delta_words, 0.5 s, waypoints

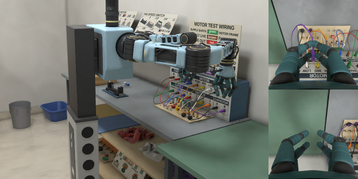R 414 419 1414, 0 100 0, -51 0 86, 20, tips 18 -18 131, 19 18 131, -19 18 131, -19 -18 131. L 284 421 1686, 0 100 0, -50 0 86, 0, tips 19 3 131, 19 -6 132, -19 -11 131, -19 11 131. Base. Camera 1437, 0 27 96, 100 -1 0

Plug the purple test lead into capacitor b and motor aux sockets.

R right 5 away 78 ccw 6 open 1t500499500i500500500m500500500r500499501 L left 23 away 63 ccw 6t500472482i500540469m500536474r500464474 B494485449
